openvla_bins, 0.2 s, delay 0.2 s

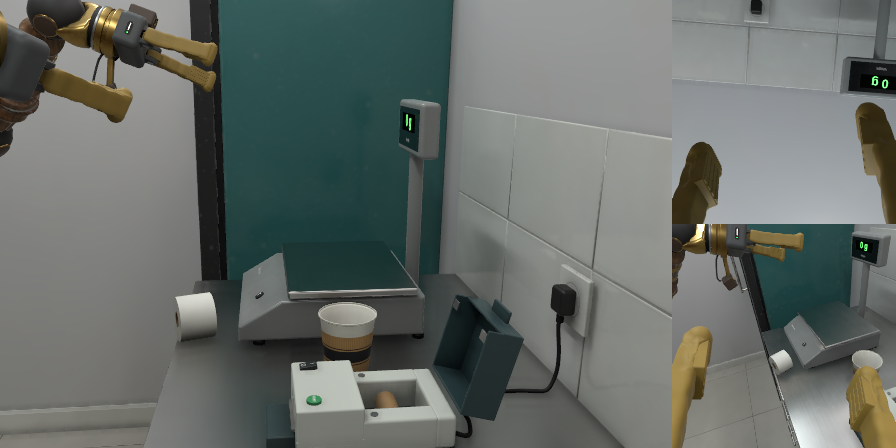R -243 -130 535, 12 -4 99, 89 44 -9, 100. L -183 -221 856, 93 32 17, -21 8 97, 100. Camera 1376, 1 -97 -24

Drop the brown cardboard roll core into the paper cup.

128 143 132 128 128 128 255 128 143 131 128 128 128 255
